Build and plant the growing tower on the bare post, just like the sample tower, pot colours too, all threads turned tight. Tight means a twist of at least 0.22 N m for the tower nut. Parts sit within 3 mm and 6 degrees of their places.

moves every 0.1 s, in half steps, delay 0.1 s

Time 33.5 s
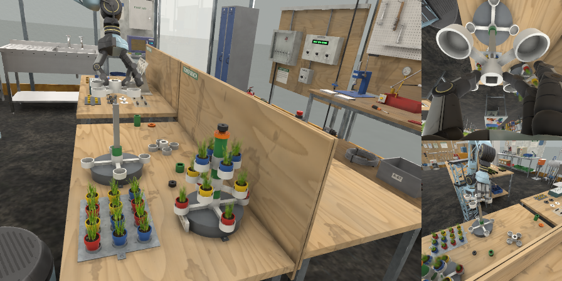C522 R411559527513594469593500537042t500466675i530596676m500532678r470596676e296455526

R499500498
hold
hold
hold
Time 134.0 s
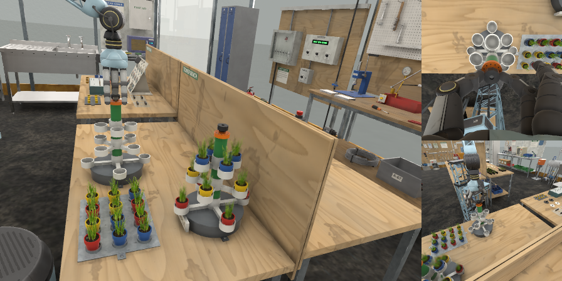C522 R411571526500600501529500404028t500473675i530594676m500524677r470595676e307455508

R500500500500500500500
hold
hold
hold
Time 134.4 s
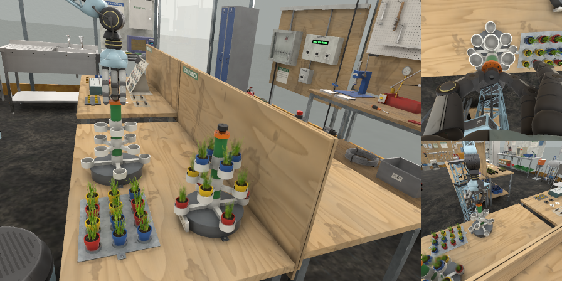C522 R411571526501600500528500404028t500473675i530594676m500524677r470595676e307455508

hold
R500500500500504500500
R500500500500506500500
R500500500500508500500
R500500500500508500500
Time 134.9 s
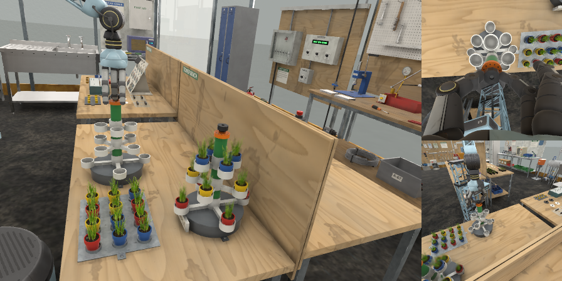C522 R411571526501600500526500403028t500473675i530594676m500524677r470595676e307455508

R500500500500506500500
hold
hold
R500500500500500500500t500506498m500490497
R500500500500498500500t500501500m500499500
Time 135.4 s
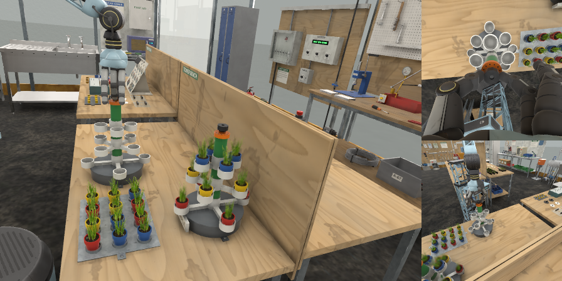C522 R411571526501600500523500403028t500473675i530594676m500524677r470595676e307455508

R500500500500498500500t500499500m500501500
R500500500500498500500
Rt500499500m500501500
Rt500499500i500502499r500502499
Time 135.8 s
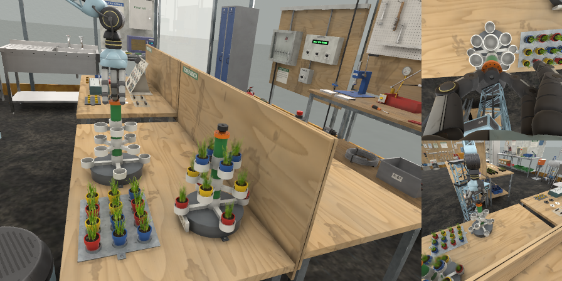C522 R411571526501600500526500403032t500472676i530594676m500526678r470595676e306455508

Rt500495500i500504498m500505500r500504498
Rt500490500i500515492m500509500r500516492
Rt500491500i500520488m500508500r500520489
Rt500495500i500520488r500516490
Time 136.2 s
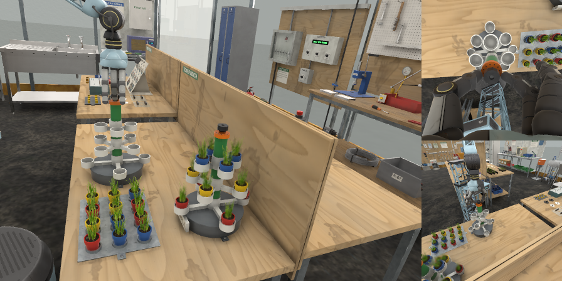C522 R411571526501600500526500403043t500466676i530603672m500532678r470604672e307455508

R498496501t500499500i500516489m500501500r500514489
R500480500t500497500i500510492m500503500r500511492
R499460494t500495500i500505495m500505500r500508494
R500450473i500503497m500505500r500505497
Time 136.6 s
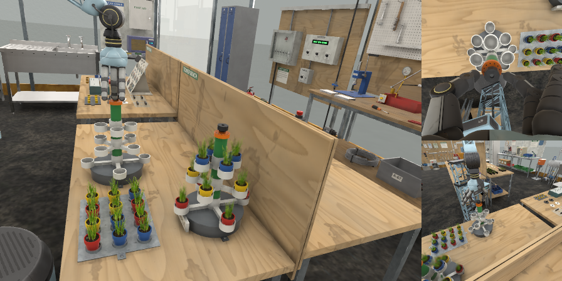C522 R411569526501600500525500403051t500462676i530622660m500536678r470622659e306455508

R499454451501504502500
R501470425500518504500i500502499
R504492408500534504500
R505520401499550507500
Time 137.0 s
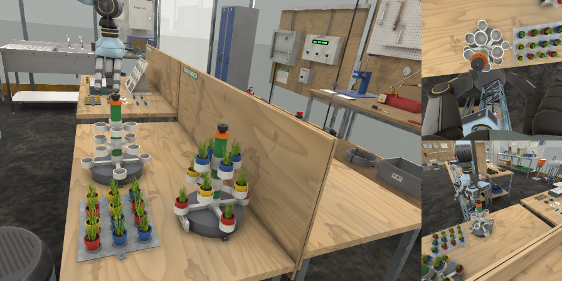C522 R411561511499600501513501401059t500458676i530625656m500540678r470624658e303454505

R503542402498564510500r500501499
R506560407501574511500
R505568414503576510500
R503572419503578510500r500502498
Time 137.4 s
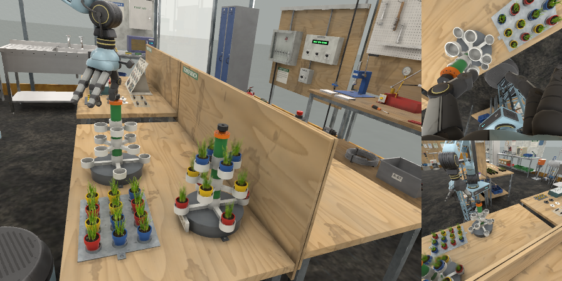C522 R412570494493600503469501405059t500458676i530625657m500540678r470623658e309456503

R504576426503578510500
R505578427505578509500
R504580426508576507500e556526473
R502582427509576504500
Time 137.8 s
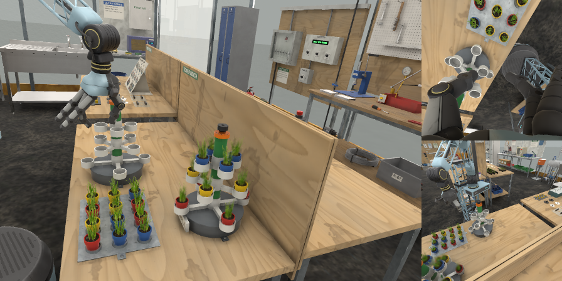C522 R413587478490599512422500438059t500458676i530625657m500540678r470623659e322461501

R500584426509576504500
R501586429508572503500
R502590431507568501500
R502596431506562499500
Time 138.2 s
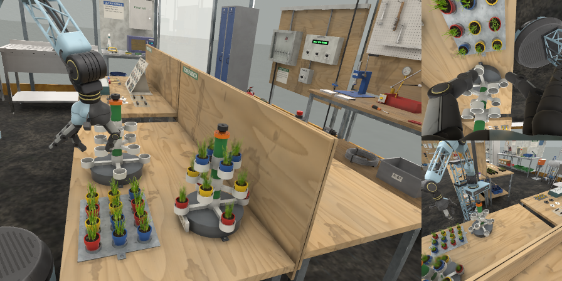C522 R413607461498597524400499494059t500458676i530625657m500540678r470623659e337469493

R501600432506556499500
R502604438505542497500e554548447
R504608446504528498500e553552445
R505600466501514497500
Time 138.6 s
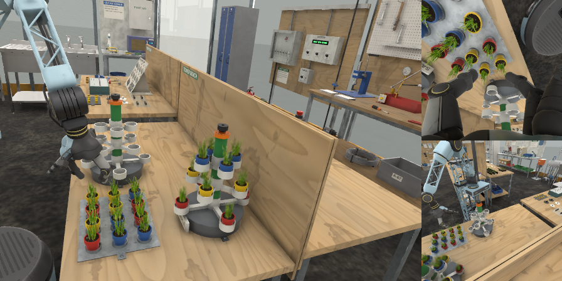C522 R414627449506596527403499525059t500458676i530625657m500540678r470623659e346477485

R505588484
R503564496
R500542500
R501520502
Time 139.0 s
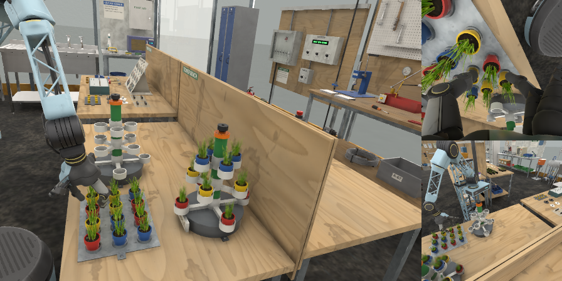C522 R415644445508596527404499529059t500458676i530625657m500540678r470623659e356487478

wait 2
R498500501
hold
R500500500
R500500500
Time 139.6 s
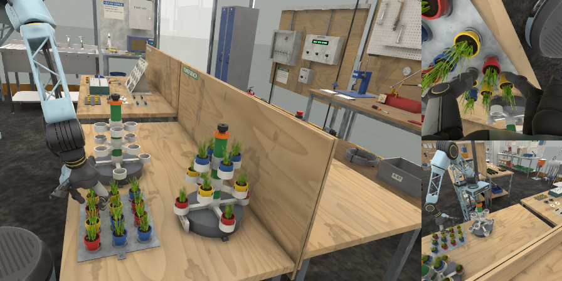C522 R415645445508596527404500529059t500458676i530625657m500540678r470623659e357488477

R500508500
R500514500t500501500m500499500r500502498
R500520500t500504500m500495500
R501520502t500503500i500499501r500501499
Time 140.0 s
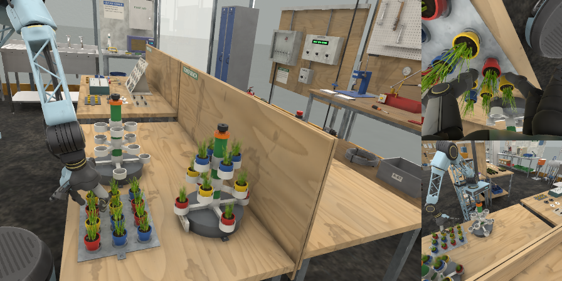C522 R415647445508596527404500529058t500458676i530625657m500540678r470622659e358489477

R501516502t500501500i500499500m500499500r500503498
R500510500t500503500m500498500
R499506498t500506500i500500499m500495500
Rt500510500m500495500
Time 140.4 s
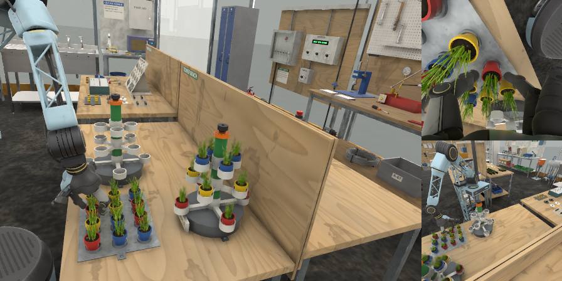C522 R415651445508596527404500529050t500462676i530620661m500535678r470624658e359492476

Rt500505500m500495500
Rt500505500m500495500
Rt500501500m500499500
Rt500503499i500504496m500495499r500498502
R500496500t500505499i500499500m500493498r500493506
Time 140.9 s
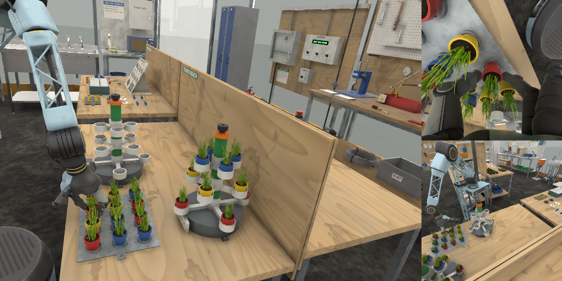C522 R415651445508596527404500529041t500467676i530619662m500532678r470624657e360492476

R498480501i500497503
R496460502t500505499i500496503m500493498r500492506
R491436505t500505499i500497502r500492506
R489418506500496500500r500492506
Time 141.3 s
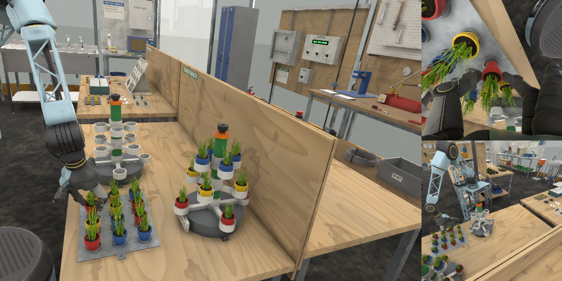C522 R414645446508596527404500529040t500468676i530614666m500531678r470617663e358489477

R497410511500486500500i500495503r500492505
R508412520500476500500i500495503r500492505
R520426542501466502500i500495503r500492505
R522442563501456502500i500494503r500492504
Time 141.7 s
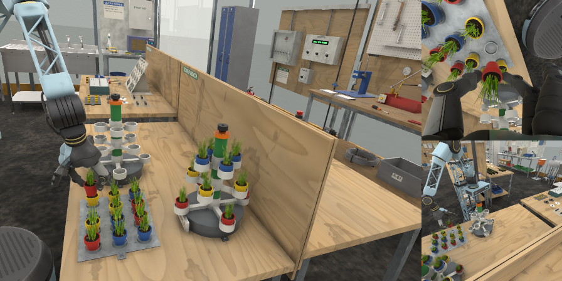C522 R415625450504596527401500513039t500468676i530608670m500531678r470606670e348478484

R525460586500446500500e490486532
R520476603500442500500i500495503r500496502e495492534
R518492612500444500500i500496502e504500538
R517508615500446500500e512506541
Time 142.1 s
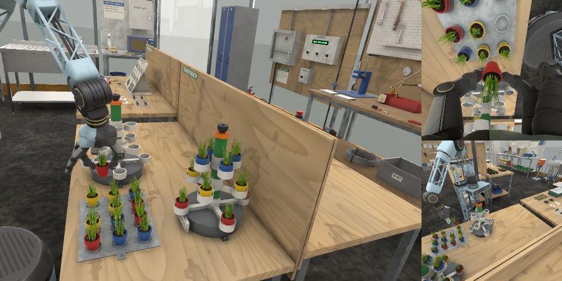C522 R419619468494596527403500478039t500468676i530603672m500531678r470600673e346476490

R515522612500454500500
R514532605501464502500
R511536587501478502500
R509536565
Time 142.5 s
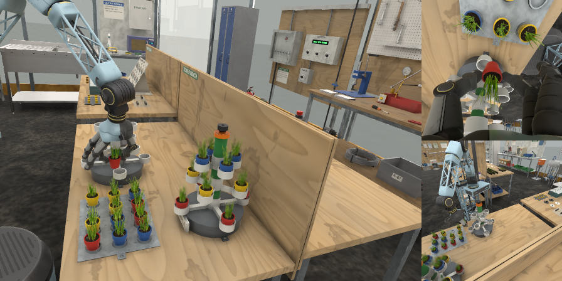C522 R422624491485596523414499448039t500468676i530600674m500531678r470600674e350479499

R503530537
R502524517501500497500
R500514504
R500506500
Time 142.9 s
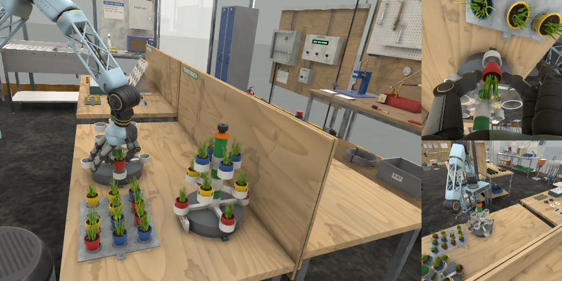C522 R423630498485596523415500447039t500468676i530600674m500531678r470600674e353482503

hold
hold
hold
R499506498
R499514498
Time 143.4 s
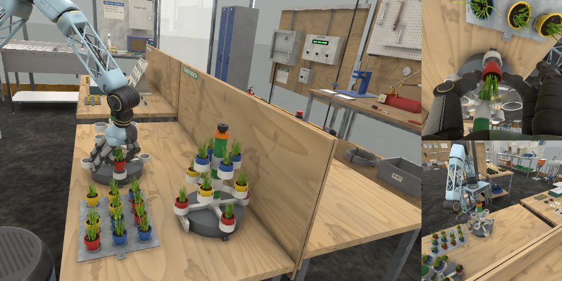C522 R423631498486596523415500447039t500468676i530600674m500531678r470600674e354483503

R500524500
R500528500
R500528500
R500520500t500504499m500495499
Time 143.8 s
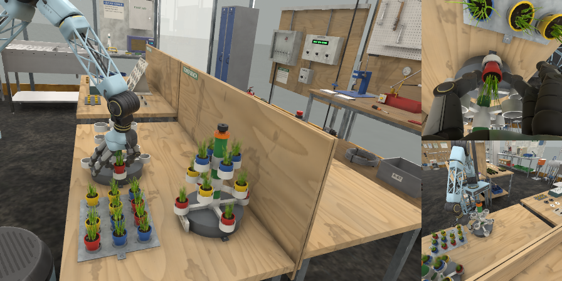C522 R423636498486596523415500447039t500468676i530600674m500531678r470600674e356485502

R500512500t500501500m500498500
R500506500t500499500m500501500
hold
Rt500499500m500501500
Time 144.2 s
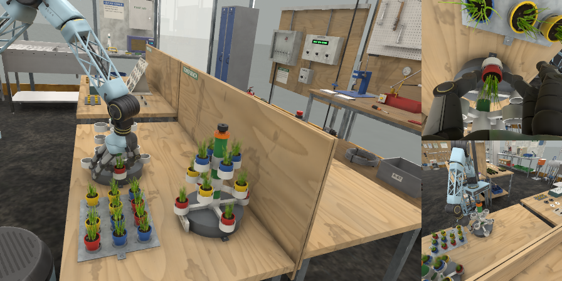C522 R423638498486596523415500447042t500467676i530600674m500532678r470600674e358486502

Rt500499500m500501500
Rt500496500m500503500
Rt500491500i500508496m500507500r500508495
Rt500491500i500515491m500507500r500515491
Ri500516490r500516490
Ri500515489r500514491
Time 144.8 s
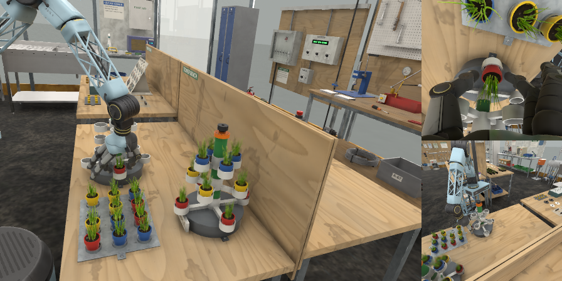C522 R423638498486596523415500447056t500460676i530610668m500539678r470609668e358486502

R500496500i500511491r500511491
R503480494i500508494r500508493
R507462487
R514452466i500502498r500503497
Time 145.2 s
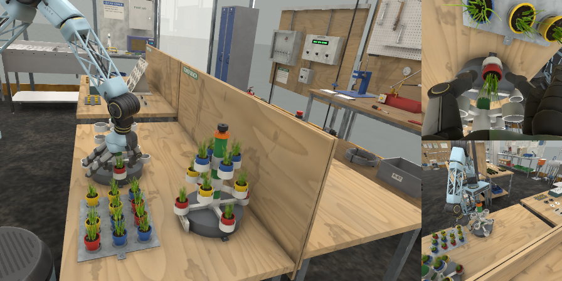C522 R423636497486596523415500447059t500457676i530623658m500540678r470622659e357486502

R518452443500502500500r500502499e490490472
R518458414501512502500i500501499e495496455
R512466392504522503500
R508478381506532503500
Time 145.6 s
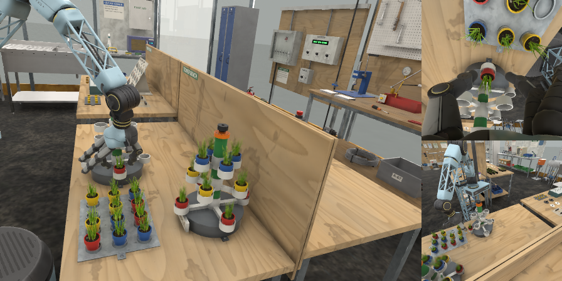C522 R427626483487596524412500452059t500457676i530625657m500540678r470626656e355483497

R503486376506538503500
R501492377508544503500
R500494378507548501500
R498498379509548500500
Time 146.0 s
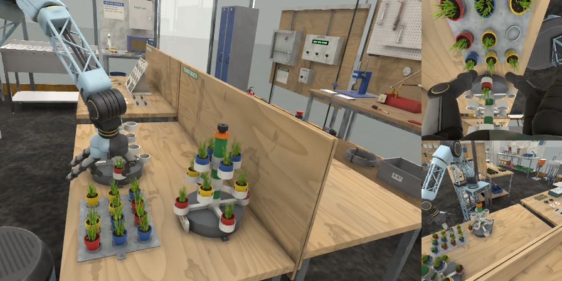C522 R428623457493594533402500480059t500457676i530625656m500540678r470625657e356485484

R499500381509550500500
R499504381509550500500
R498510384508548498500
R498518388507546496500
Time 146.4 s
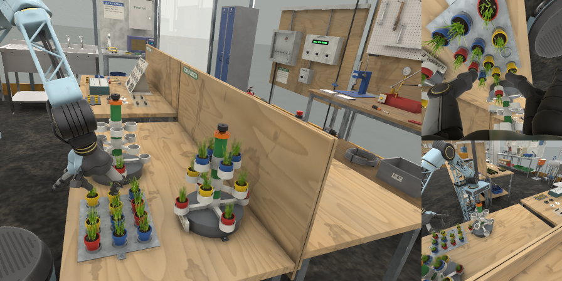C522 R428624429508592539402500520059t500457676i530625656m500540678r470625657e356491467

R498526397507540496500
R499540420505530497500
R498552445502518499500e509536452
R500564473499510498500
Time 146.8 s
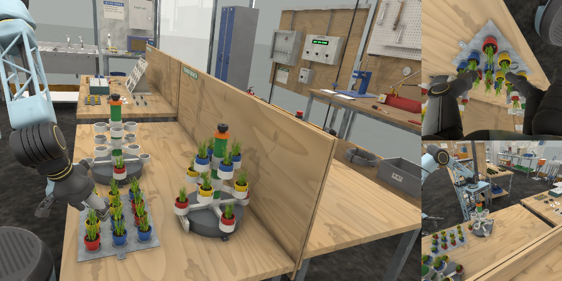C522 R428632411518590540409499542059t500457676i530625656m500540678r470625657e358499455

R502570490499504498500
R503560501
R501540502
R499518503
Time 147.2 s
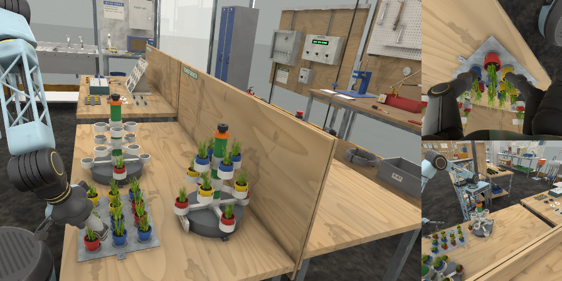C522 R428644410519590540410499543059t500457676i530625657m500540678r470625657e361505451

hold
R501500502
hold
R500500500
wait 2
R498506501
